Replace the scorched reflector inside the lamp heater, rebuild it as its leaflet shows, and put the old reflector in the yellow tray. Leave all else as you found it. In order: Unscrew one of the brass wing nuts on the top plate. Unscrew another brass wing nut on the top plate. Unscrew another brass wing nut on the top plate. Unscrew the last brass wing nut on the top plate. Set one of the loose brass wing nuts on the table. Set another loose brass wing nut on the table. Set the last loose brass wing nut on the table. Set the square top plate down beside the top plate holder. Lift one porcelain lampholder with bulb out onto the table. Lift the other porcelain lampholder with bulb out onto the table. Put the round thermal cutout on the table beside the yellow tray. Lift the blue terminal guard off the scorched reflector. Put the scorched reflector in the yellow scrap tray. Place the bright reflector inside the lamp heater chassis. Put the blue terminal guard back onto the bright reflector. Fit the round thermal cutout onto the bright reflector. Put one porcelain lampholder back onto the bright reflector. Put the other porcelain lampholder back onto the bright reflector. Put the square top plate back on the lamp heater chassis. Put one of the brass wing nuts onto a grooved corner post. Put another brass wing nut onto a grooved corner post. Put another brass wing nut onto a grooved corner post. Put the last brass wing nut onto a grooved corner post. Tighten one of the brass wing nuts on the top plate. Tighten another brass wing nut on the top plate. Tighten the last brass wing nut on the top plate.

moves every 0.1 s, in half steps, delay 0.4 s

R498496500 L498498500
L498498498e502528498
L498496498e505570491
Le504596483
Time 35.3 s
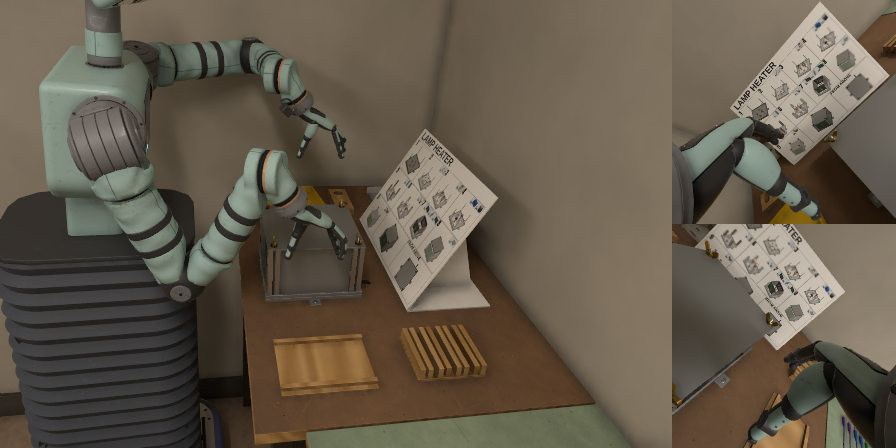C527 R499637486500600500597500523080t513490603i518589604m503589605e437653481 L500616564500600500403500477081t513510603i518411604m503410605e450576629

R498498498 Le502604473
Le499600464
Le497598454
Le494592444
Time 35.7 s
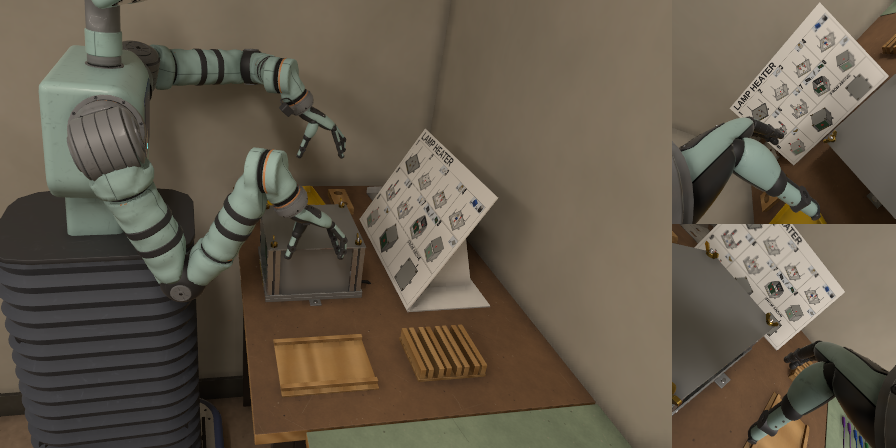C527 R499637486500600500597500523080t513490603i518589604m503589605e437653481 L500616564500600500403500477081t513510603i518411604m503410605e450582628

Le493564456
hold
hold
hold
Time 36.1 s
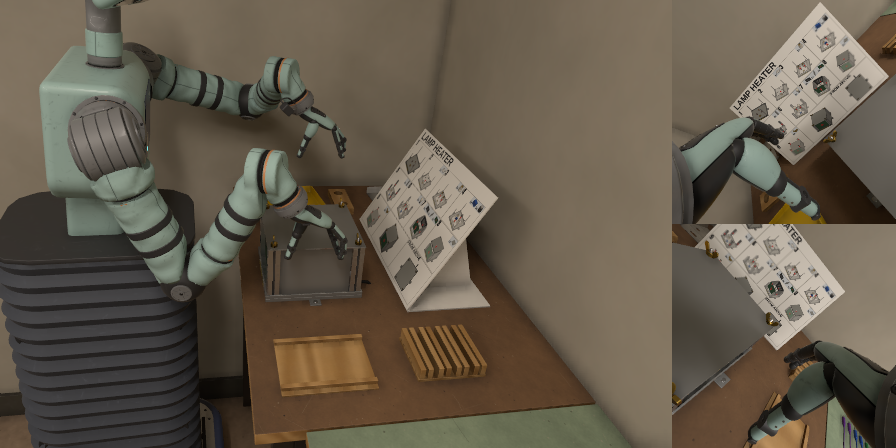C527 R499637485500600500597500523080t513490603i518589604m503589605e437653482 L500616564500600499403499477081t513510603i518411604m503410605e450604621

B498496499
B494487498
B488475497
B482463495
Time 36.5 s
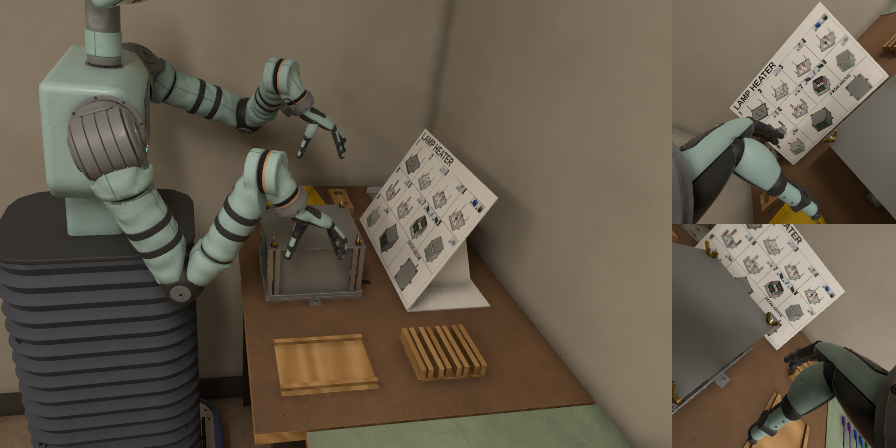C527 R499637485500600500597500523080t513490603i518589604m503589605e437653481 L500616564500600500403500477081t513510603i518411604m503410605e450612615

B477454494
B475449494
B474447493
B475449493
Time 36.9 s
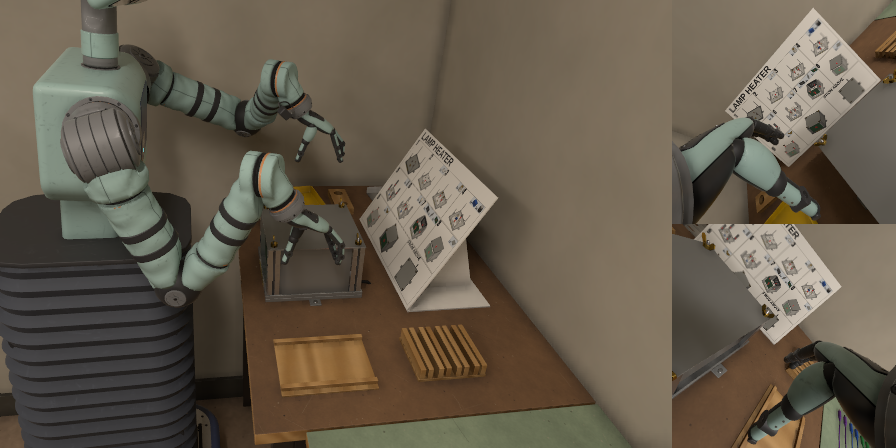C527 R497637475500600499598500522080t513490603i518589604m503589605e434653470 L498616554500600500402500478081t513510603i518411604m503410605e448611604

B478455494
B482464495
B487475497
B494488498
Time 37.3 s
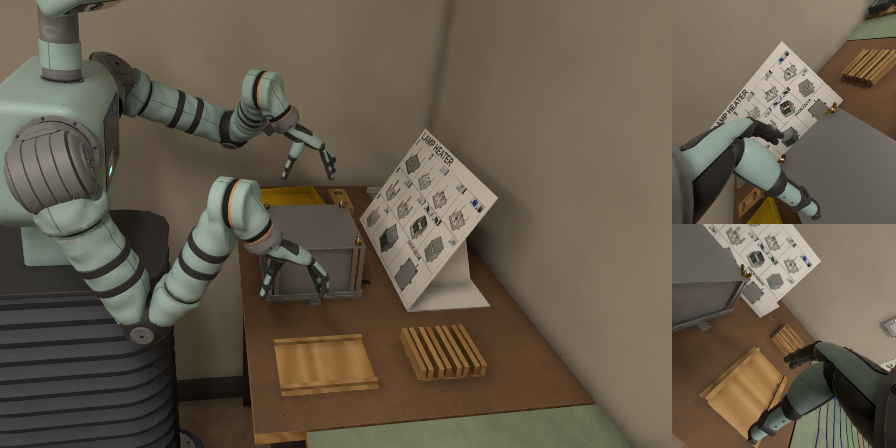C527 R490637449500600500598500520080t513490603i518589604m503589605e429653450 L493616528500600500402500480081t513510603i518411604m503410605e445611584

hold
hold
hold
hold
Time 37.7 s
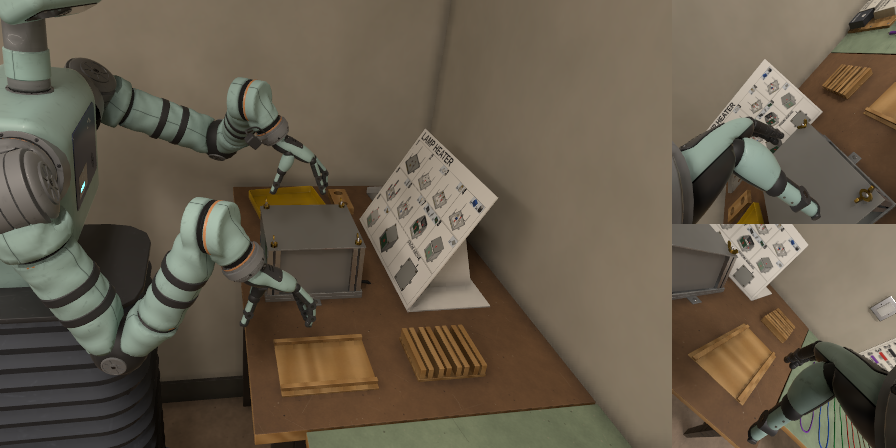C527 R486637432500600500598500519080t513490603i518589604m503589605e424653432 L489615511500600501402500481081t513510603i518411604m503410605e441612566

hold
hold
hold
hold
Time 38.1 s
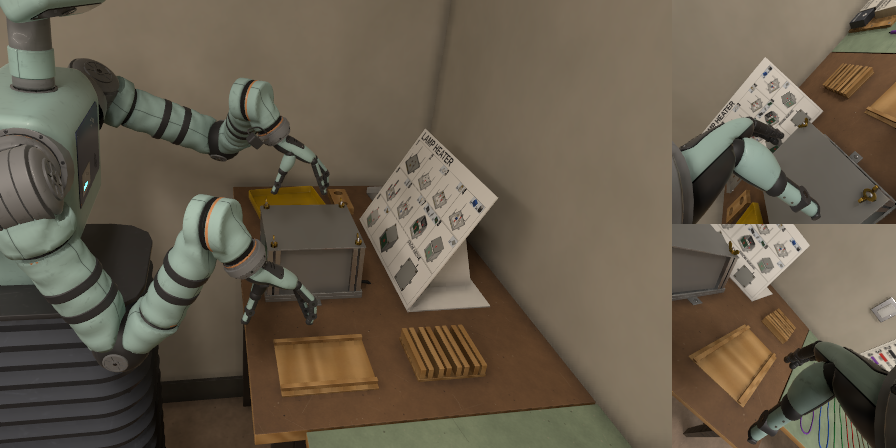C527 R486637434500600500598500519080t513490603i518589604m503589605e424653431 L490616513500600500402500481081t513510603i518411604m503410605e442612565

hold
hold
E512497
E539492
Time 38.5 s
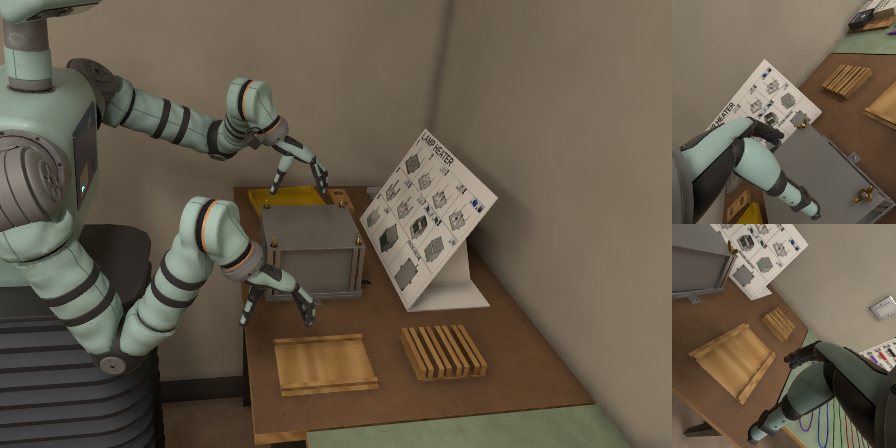C527 R486637433500600500598500519080t513490603i518589604m503589605e423653431 L490616511500600500402500481081t513510603i518411604m503410605e442611565

E572485
E598479
E607477
E596480
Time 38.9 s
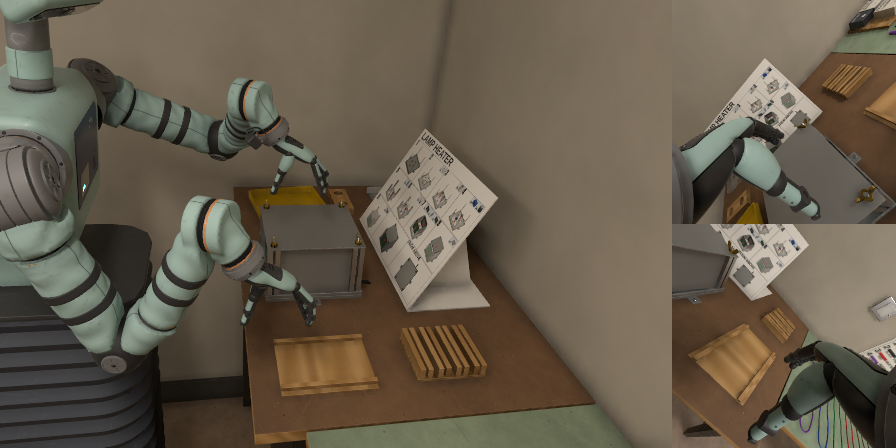C527 R486637433500600500598500519080t513490603i518589604m503589605e423653431 L490616512500600500402500481081t513510603i518411604m503410605e442611565

E566486
hold
hold
hold
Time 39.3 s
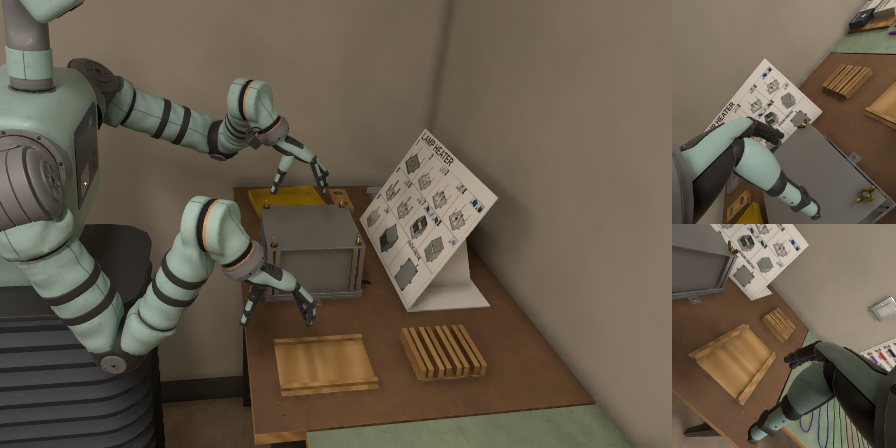C527 R486637433500600500598500519080t513490603i518589604m503589605e423653431 L490616512500600500402500481081t513510603i518411604m503410605e442611565

hold
hold
hold
hold
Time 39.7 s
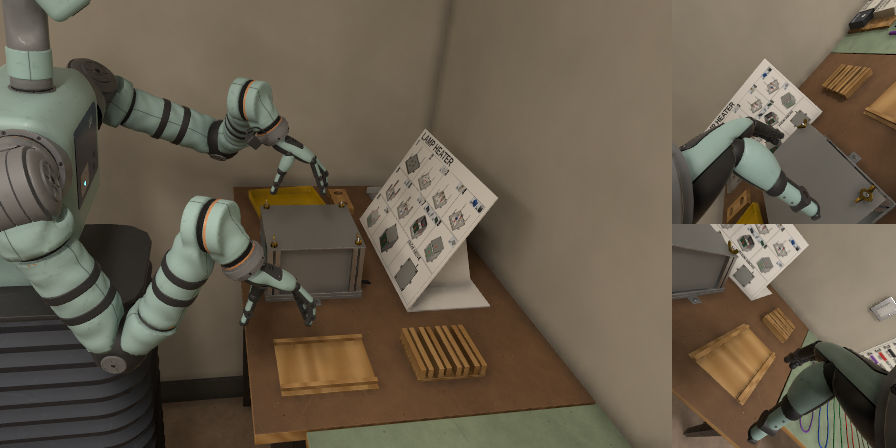C527 R486637433500600500598500519080t513490603i518589604m503589605e423653431 L490616512500600500402500481081t513510603i518411604m503410605e442611565

Lt508496501i500497499m500499500
Lt533475500i501490495m500490498
Lt549449488i503477486m500480495
Lt541429471i504473480m500469486
Lt507424460m500472483
Lt487446468i502489490m500485490
Lt486473483i501495495m500493494
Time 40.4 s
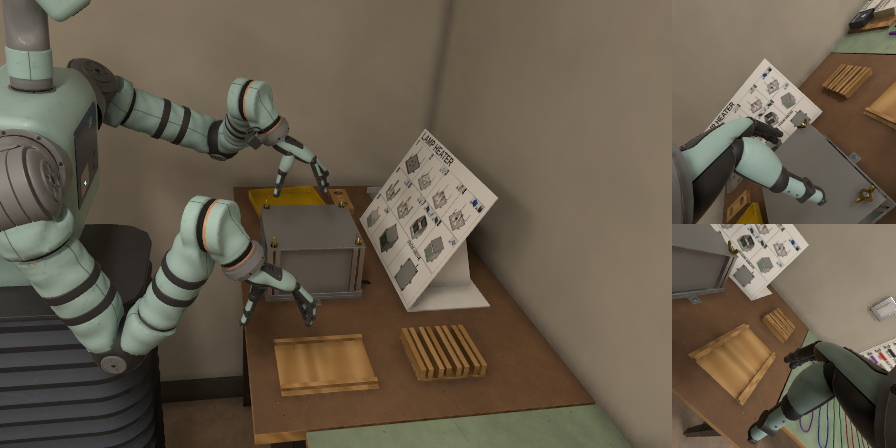C527 R486637433500600500598500519080t513490603i518589604m503589605e423653431 L490616512500600500402500481081t532499605i518406602m503405605e442611565

Lt489492497i499502502m500500501
Lt495505505i494522516m500521512
Lt491518510i492552523m500566511
Lt484530509i494567515m501581484
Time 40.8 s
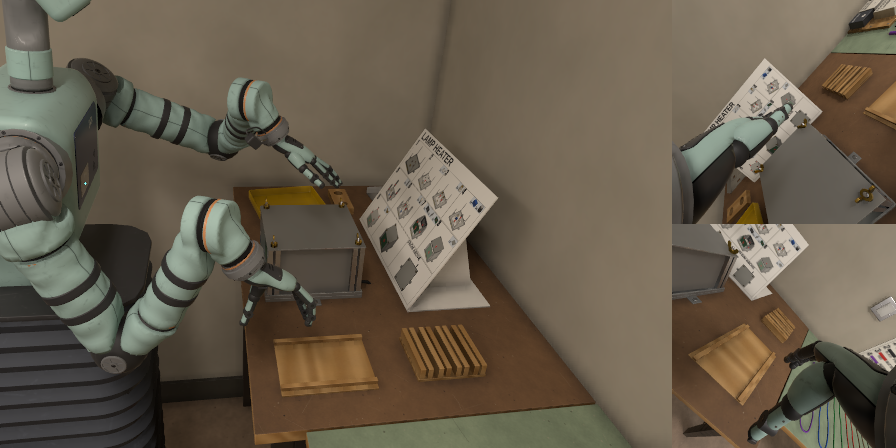C527 R486637433500600500598500519080t513490603i518589604m503589605e423653431 L490616512500600500402500481027t556419566i522384587m503375590e442611565

Lt475538500i498555504m502564462
Lt478531496m502529462
Lt483521494i500508498
Lt492509496i500501500
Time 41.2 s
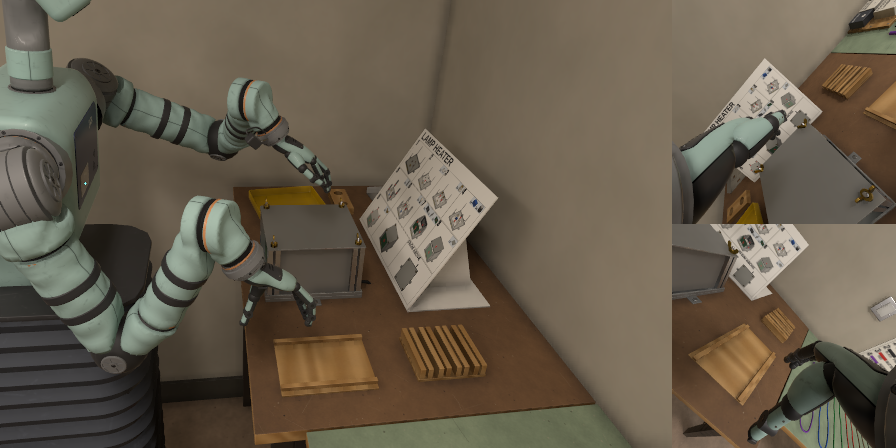C527 R486637433500600500598500519080t513490603i518589604m503589605e423653431 L490616512500600500402500481000t545425572i515415605m503417605e442611565

Lt495504497i500499500
Rt508504501i500503499m500501500 Lt497501498i500499500m500500499
Rt534525500i501510495m500510498 Lt499501499i500501500
Rt549551488i503523486m500518496 Lt498501498i500499501
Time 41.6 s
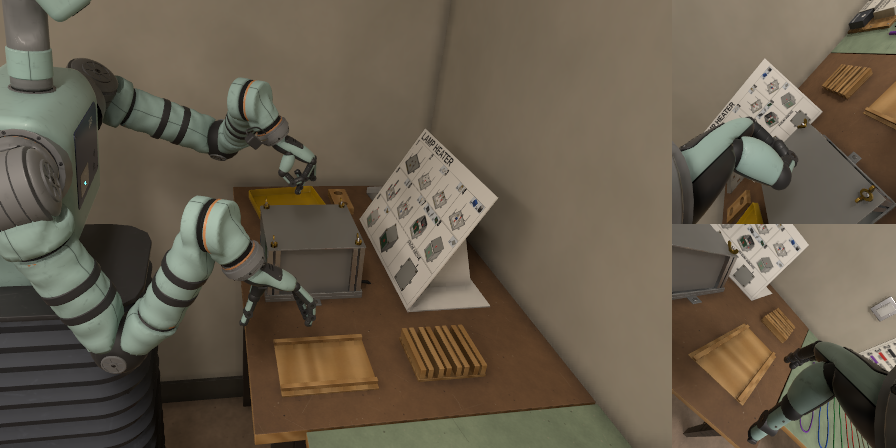C527 R486637433500600500598500519080t513490603i518589604m503589605e423653431 L490616512500600500402500481000t524460572i515461604m505463564e442611565

Rt541571471i504527480m500533485
Rt507576460
Ri502511489m500519486
Rt487525484
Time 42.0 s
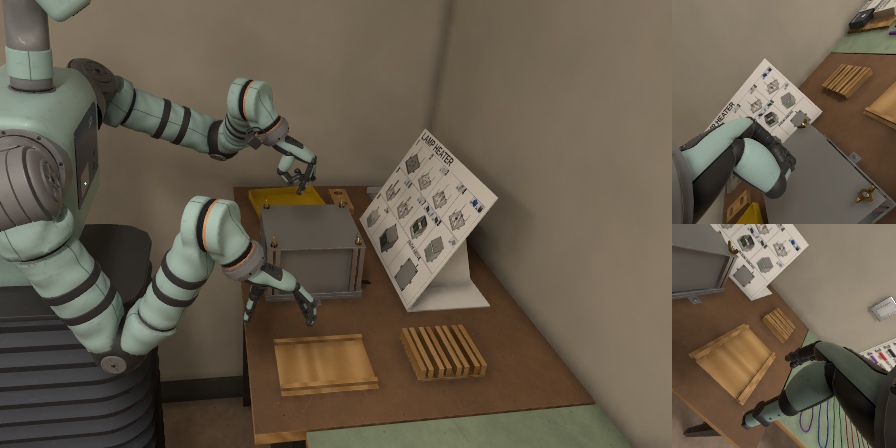C527 R486637433500600500598500519076t544509604i519597601m503598604e423653431 L490616512500600500402500481000t519463569i514459605m505463563e442611565

Rt491507498i499498502m500501499
Rt494494506i494478515m500480513
Rt489482510i493450521m500435513
Rt481470508i494434514m501415483
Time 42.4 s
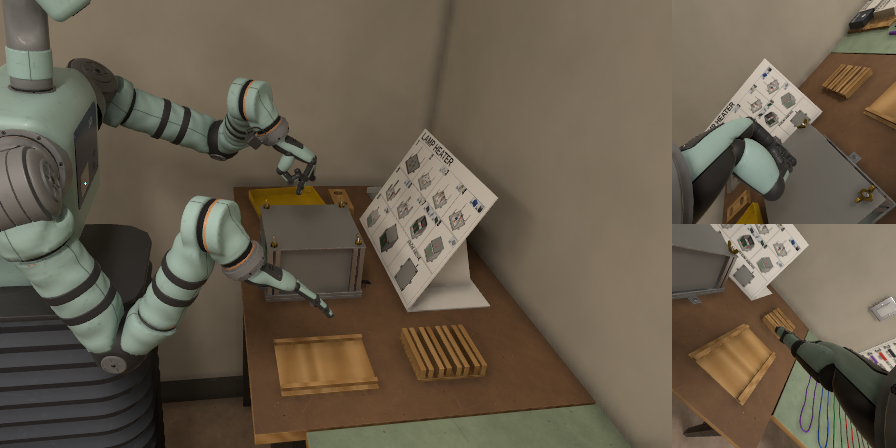C527 R486637433500600500598500519028t557580566i522616587m503625589e423653431 L490616512500600500402500481000t518463567i515461604m505463562e442611565

Rt472462498i498446503m502435463
Rt476470494i500469497m502470464
Rt484480494m501494484
Ri500496499m500498494
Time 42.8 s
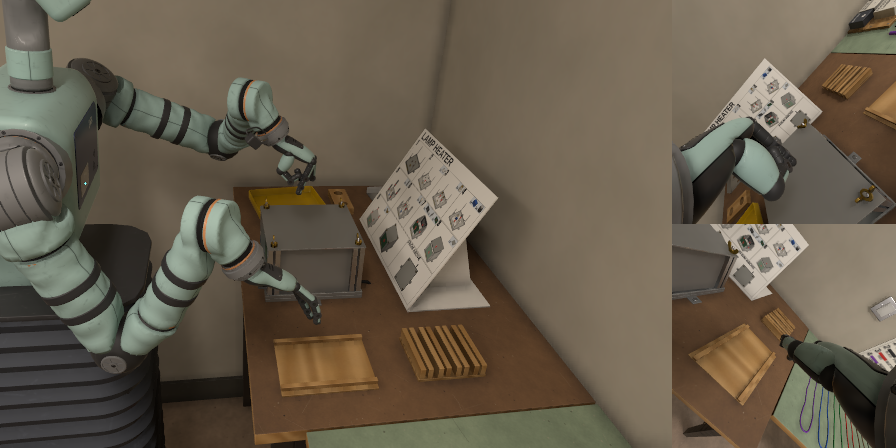C527 R486637433500600500598500519000t545573573i515584606m503585605e423653431 L490616512500600500402500481000t518463567i515461604m505463562e442611565

Rt497498498i501496499m500499496
Rt499499499i500498499
Rm500500498
hold
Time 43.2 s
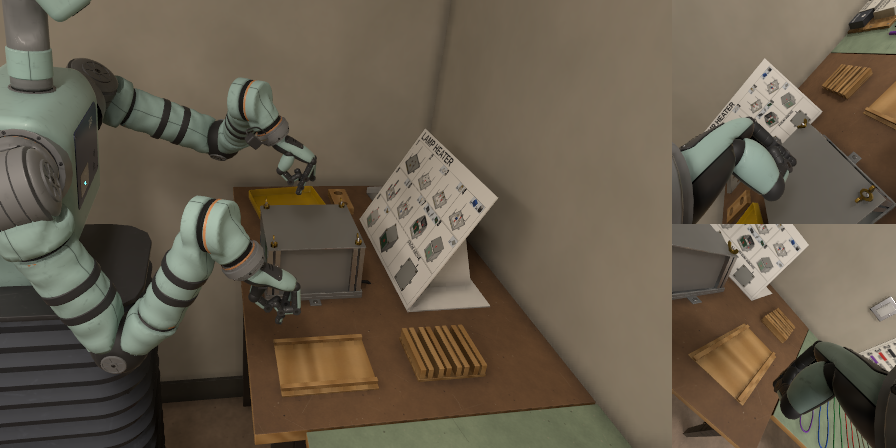C527 R486637433500600500598500519000t520539569i514543605m505537566e423653431 L490616512500600500402500481000t518463567i515461604m505463562e442611565

hold
R509488528502498496500i500501500e512498477 L510492526498504495500e486512516
R522480555502496495500e528494456 L523490556499508488500e472516538
R529474574505494493500i500501500e544488445 L530500576498510484500e459526550
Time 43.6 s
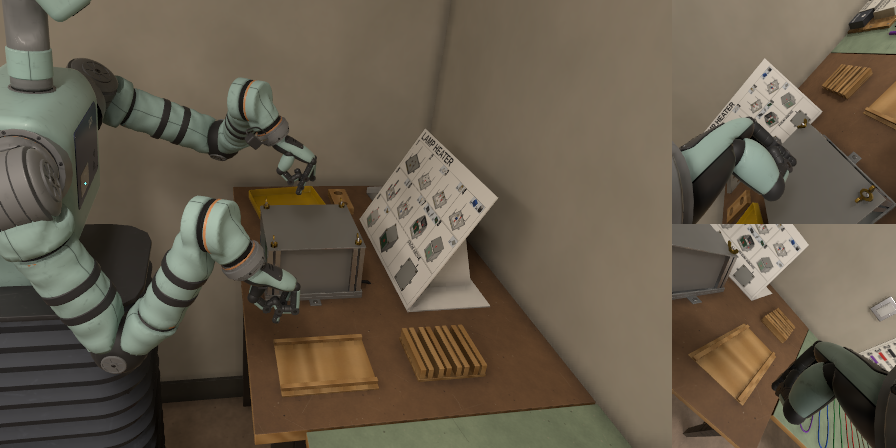C527 R486637433500600500598500519000t518537567i515539604m505536563e423653431 L490616512500600500402500481000t518463567i515461604m505463562e442611565

R532474586506492492500i500501500e555480439 L535514585496512483500e446540548
R533478589507492490500e562470438 L535530583496512483500
R534482587507492490500i500501500e558466458 L534542581499512482500
R534490587508492491500e546470490 L533546578499512482500
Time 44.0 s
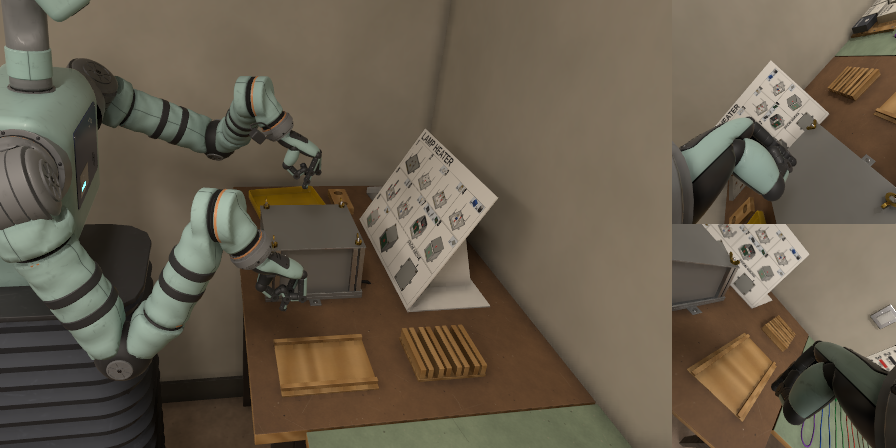C527 R489635441502600501598498521000t518537567i515538604m505537562e426652427 L494615520505600499401505485000t518463567i515461604m505463562e439613569

R533494589508492491500i500501500e537476510 L532546575496512483500
R533498589508492491500e534478517 L529544569498510484500
R535500590507492490500e532476521 L524536561498508486500
R536500588507492490500i500501500e533474523 L513522534
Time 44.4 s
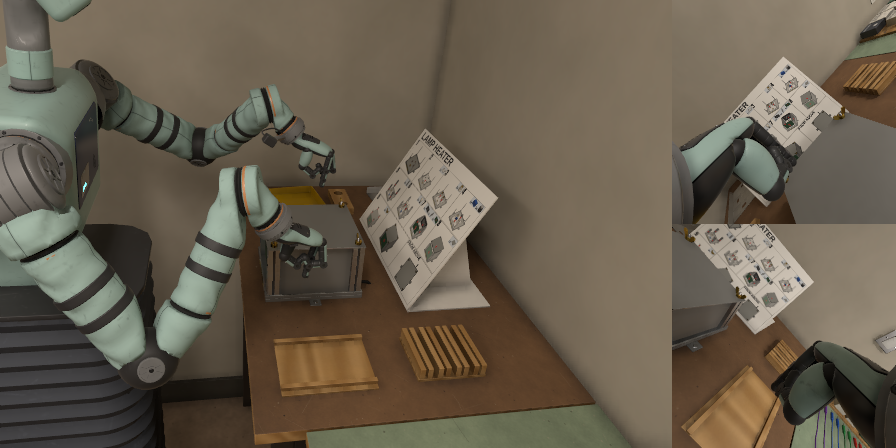C527 R498631460509600504596491526000t518537567i515537604m505537562e439646417 L502623538517598496402517494000t518463567i515461604m505463562e426622579

R536500588507492490500e541464516 L503508512500502496500
R536500588508492491500e545458511
R535500585508492491500e539460521
R531500579507492490500e532464527
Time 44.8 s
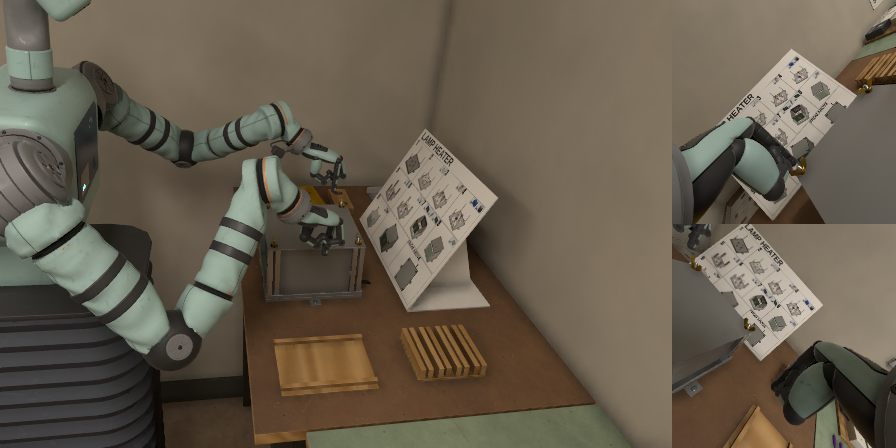C527 R506631480514599509594484531000t518537567i515537604m505537562e447641421 L509632552526596493404527501000t518463567i515461604m505463562e415626585

R527498569507494490500e533460519
R516496542505496493500e524470506
R504496515
hold
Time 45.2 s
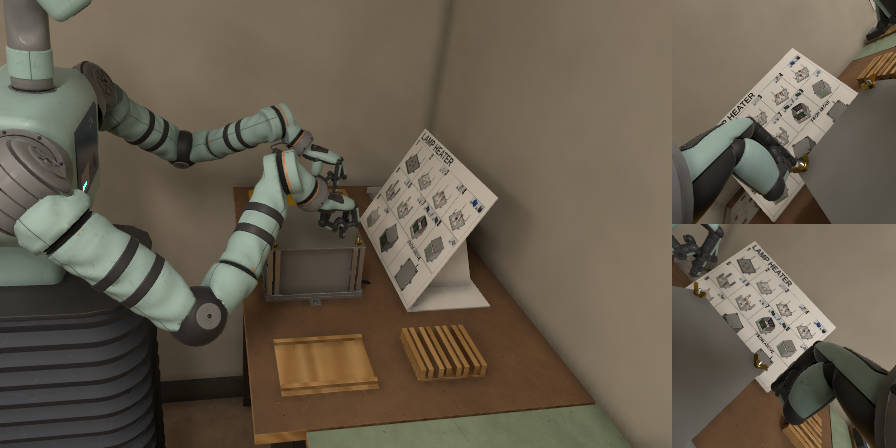C527 R514632500520597514591477535000t518537567i515537604m505537562e455633426 L509632553528596493404528501000t518463567i515461604m505463562e413627586

hold
hold
hold
R500498500
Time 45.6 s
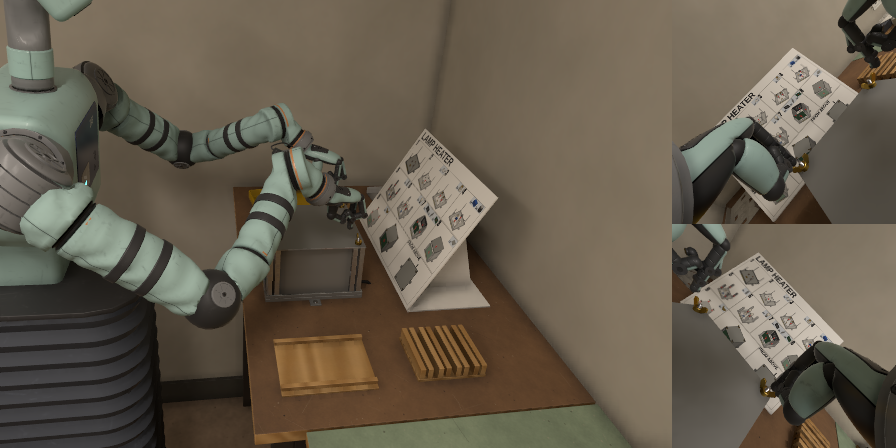C527 R517632508523596516589473536000t518537567i515537604m505537562e460627429 L509632553528596493404528501000t518463567i515461604m505463562e413627586

hold
L497494497
L496492494
R497496497
hold
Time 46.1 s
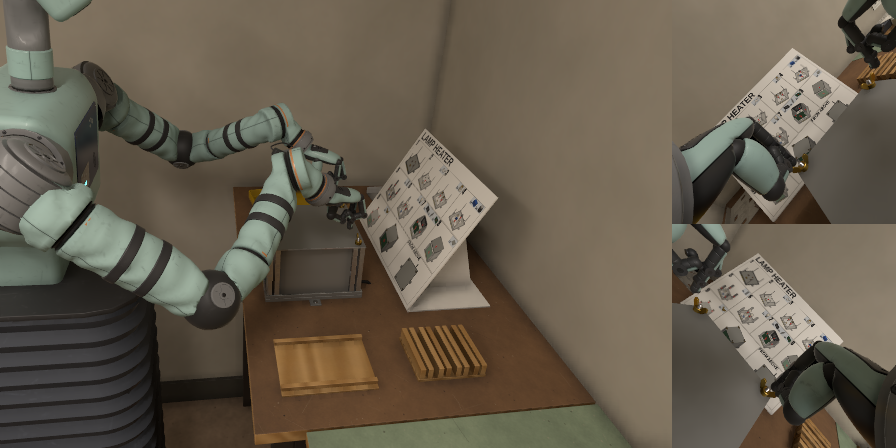C527 R517632508523596516589473536000t518537567i515537604m505537562e460627429 L509632553528596493404528501000t518463567i515461604m505463562e413627586

hold
hold
Le501474522
Le500444544
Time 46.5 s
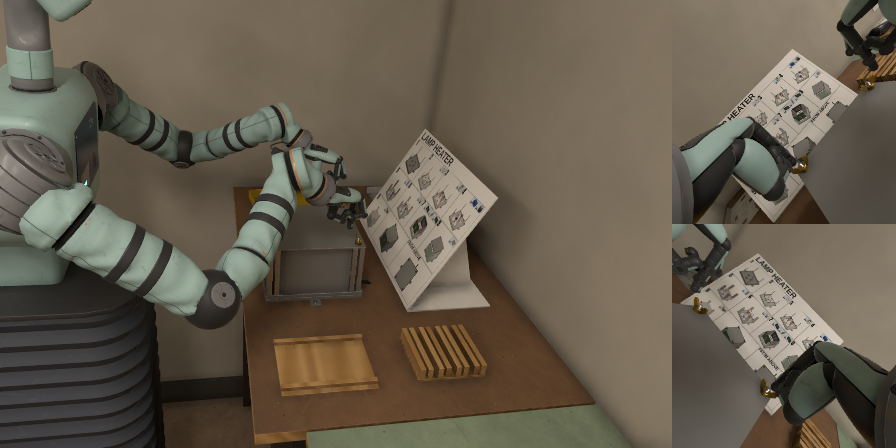C527 R517632508523596516589472536000t518537567i515537604m505537562e460627429 L509632553528596493404528501000t518463567i515461604m505463562e414627586

Le502432549
Le505428544
Le505428537
L498496499e503446523
Le503476508
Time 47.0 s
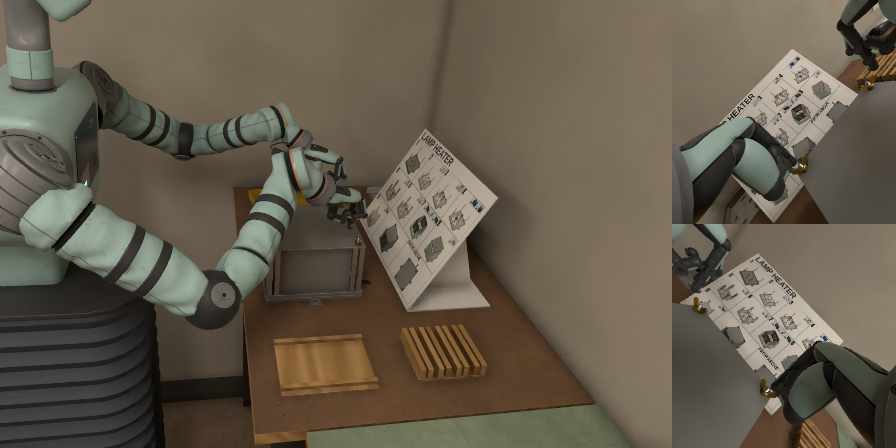C527 R518632508523596516589473536000t518537567i515537604m505537562e460627429 L509632552528596493404528501000t518463567i515461604m505463562e413621591

hold
hold
hold
Re511486490
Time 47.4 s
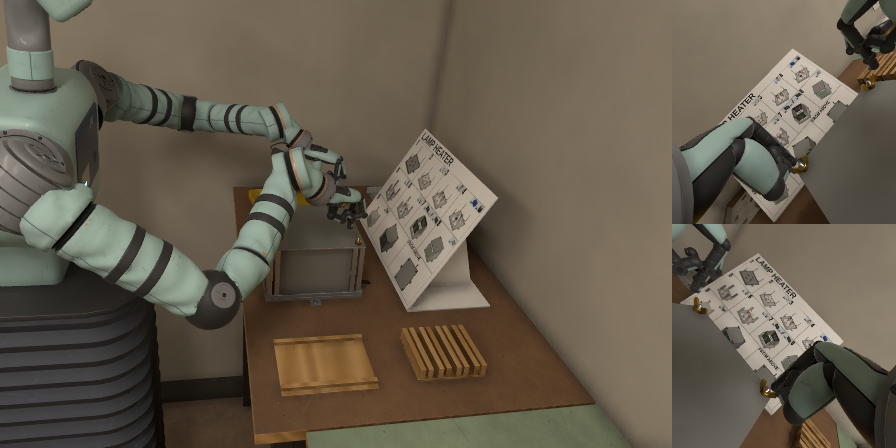C527 R518632508523596516589473536000t518537567i515537604m505537562e460627429 L509632553528596493404528501000t518463567i515461604m505463562e414607599

R498496499e530462472
Re541442461
Re543434462
Re539426467
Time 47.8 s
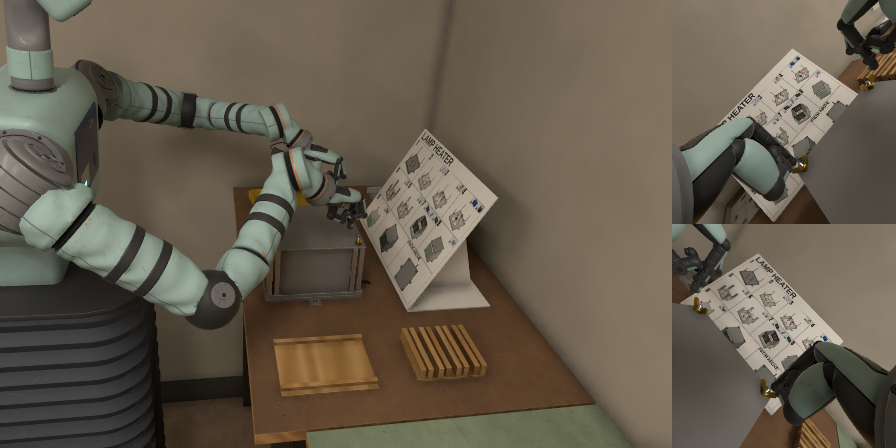C527 R517632508523596516589473536000t518537567i515537604m505537562e460627429 L509632553528596493404528501000t518463567i515461604m505463562e414606599

Re528438477
R497496497
R497498497
hold
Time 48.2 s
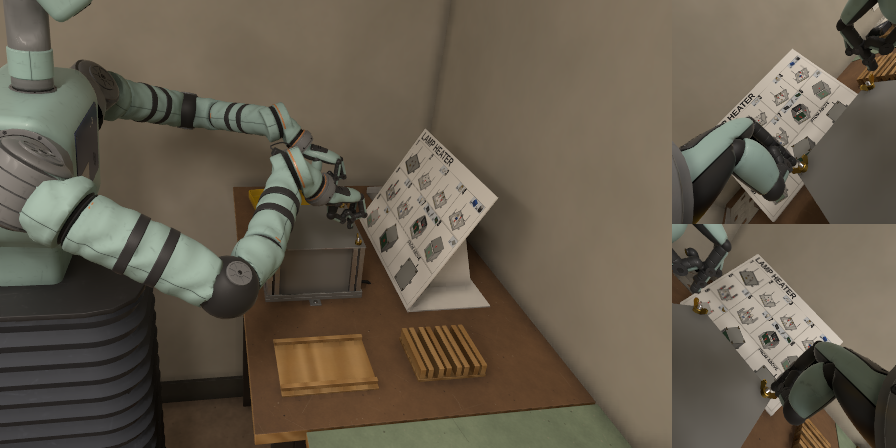C527 R517632508523596516589472536000t518537567i515537604m505537562e468616422 L509632553528596493404528501000t518463567i515461604m505463562e414606599

hold
R499514497 L499514497
R498530495 L501532498
R497534497 L500536500
R499528497502498501500 L500528496
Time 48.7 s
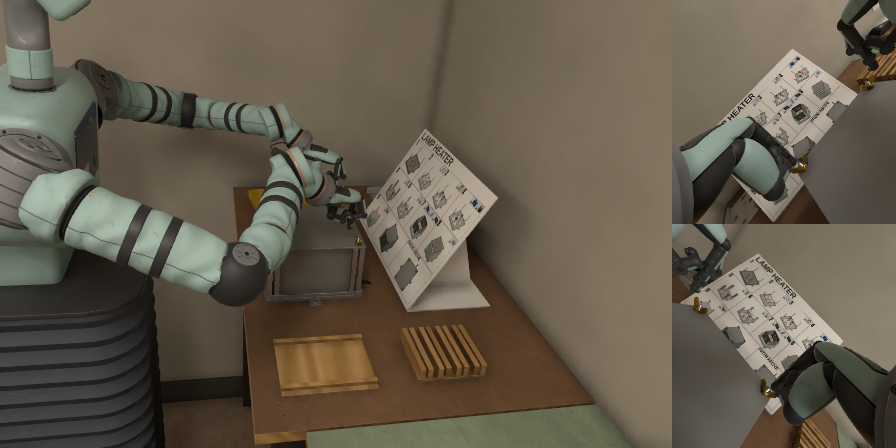C527 R517632508523596516589472536000t518537567i515537604m505537562e471608419 L509632553528596493404528501000t518463567i515461604m505463562e414606599

R504514491 L502516490
R508502482 L507504484
R514496484e506490492 L514496484
R517496490e507488499 L518496488
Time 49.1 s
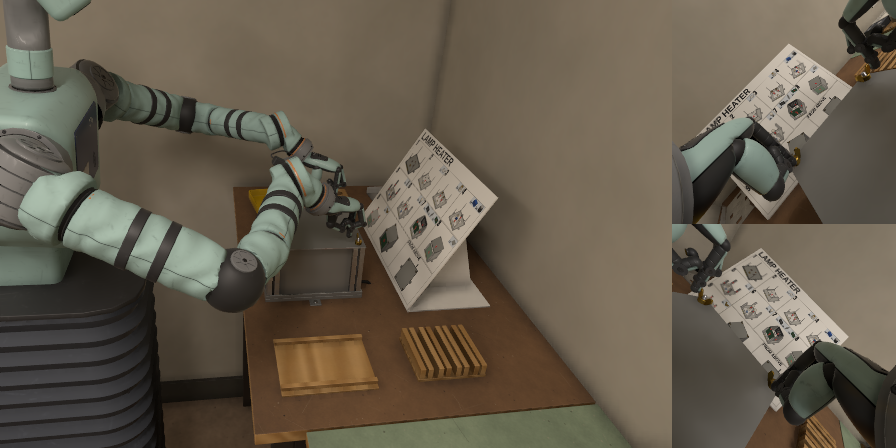C527 R517638508523596516589473536000t518537567i515537604m505537562e470611419 L509638553528596493404528501000t518463567i515461604m505463562e413609598

R519496495e505490504 L519496495
R519496502 L519496502500500500500
R516496507i500501500 L516496507i499498501
R515496511i499504501 L514496513
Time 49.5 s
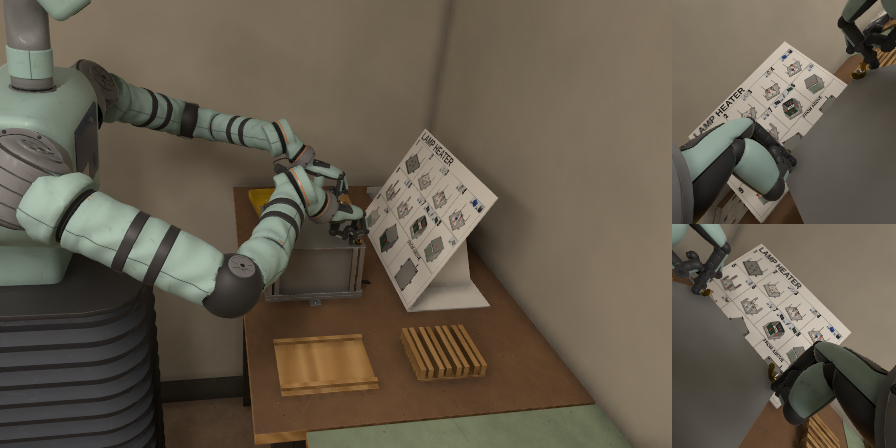C527 R520640506522596517589473537000t518537567i515537604m505537562e470611417 L511640550528596493404528501000t518463567i515461604m505463562e415611596

R512498516t500501500 L510496517i499497501
R505498519i499505502 L504496521i499495502
R496498524i499505502 L496498524i499494502
R489496526i499505502 L489498526i499494502
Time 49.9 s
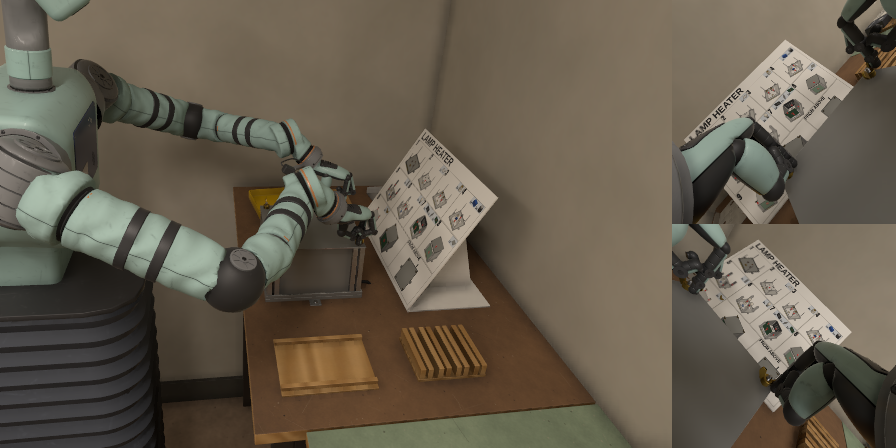C527 R524640506522596517589473537000t518536568i516535603m505537562e471610418 L515640551527596493404528501000t518463567i515464603m505463562e418611594

R480496520i499506502 L481498522i499496501
R475496513i499504501 L478496516i499497501
R471496507 L474496508
R472496499 L472496499i500501500
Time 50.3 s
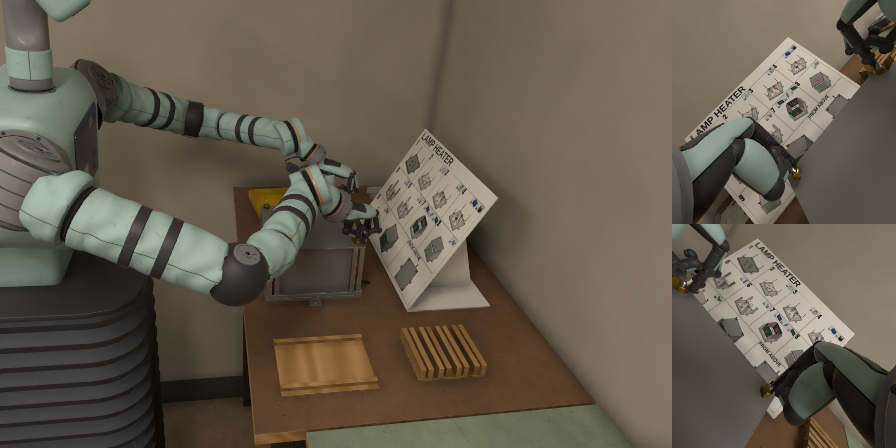C527 R526640509522596517589473537000t518537568i515538604m505537562e471609422 L517640553527596493404528501000t518463567i515460604m505463562e418610595

R473496492 L475496493i500501500
R478496486 L480496487i500503499
R485496480i500498499 L485496480i500504499
R491496476i500497499 L491496476i501505499
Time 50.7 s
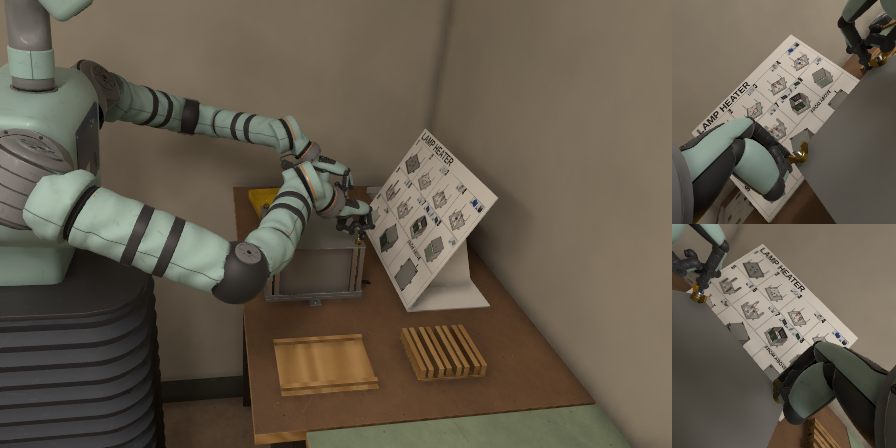C527 R522640512522596517589473537000t518537568i514545606m505537562e470610423 L513640557528596493404528501000t518463567i514454606m505463562e414609597

R498496475i500496499 L499496473i501505498
R506496476i500497499 L507496475i501506498
R515498480e504490491 L514496478
R520498485e506488496 L520496480i500501500
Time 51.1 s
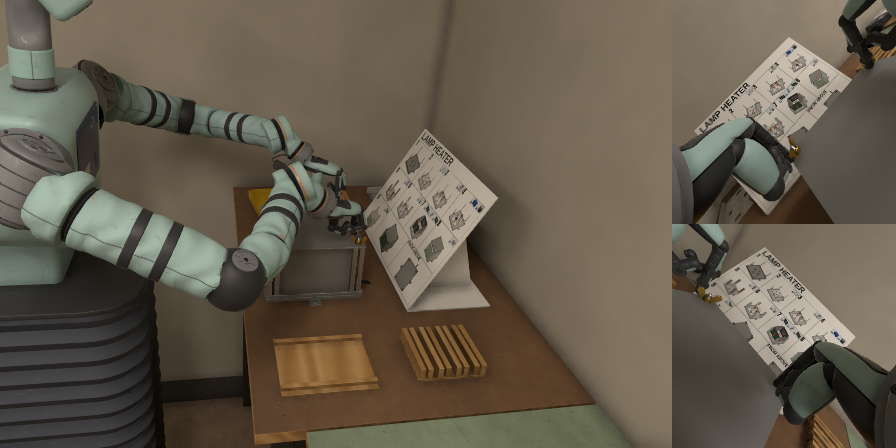C527 R518640510522596517589473537000t518537568i514545606m505537562e470612420 L509640555528596493404528501000t518463567i514454606m505463562e412610598

R524498491e505490502 L523498488i500501500
R523498497 L522498494
R522498505i499503501 L520496504
R517496512i499504502 L518496510i500499500
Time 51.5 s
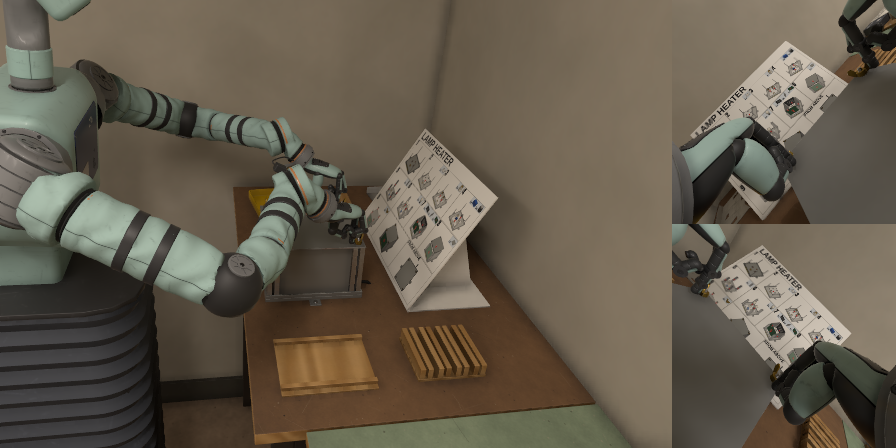C527 R519640506522596517589473537000t518537568i515538604m505537562e470612417 L510640551528596493404528501000t518463567i515461604m505463562e415611596

R511496516i499506502 L513496515i499496501
R505498519 L506496520i499497501
R497498523 L498498523i498492503
R490496524 L491498526
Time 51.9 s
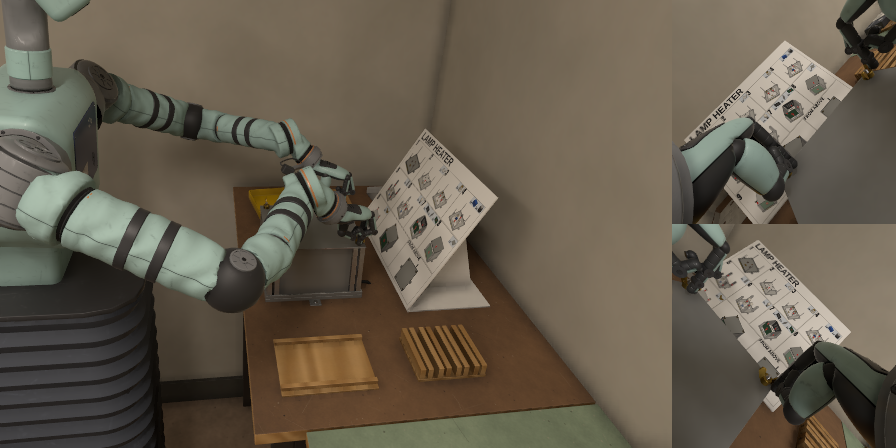C527 R524640506522596517589473537000t518537568i515536603m505537562e471610418 L515640550527596493404528501000t518463567i515465603m505463562e418611594

R482496521i499504501 L483498523i499495502
R476496516i499505501 L479498519i499496501
R470496509 L475496511i499497501
R469496502 L472496503i500502499
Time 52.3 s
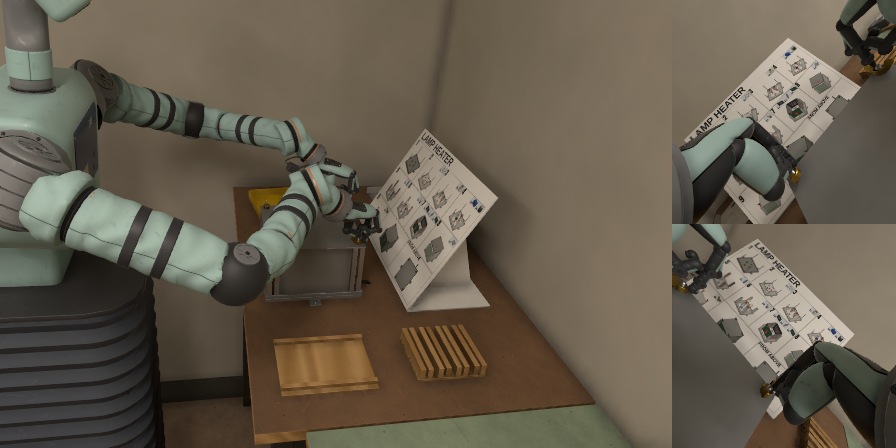C527 R526640509522596517589473537000t518537568i515538604m505537562e471609422 L517640553527596493404528501000t518463567i515463603m505463562e418610594

R473496492 L474496495i500503499
R478496486 L477496488i501507498
R482496481i500499500 L484496482i502510497
R490496478 L490496478
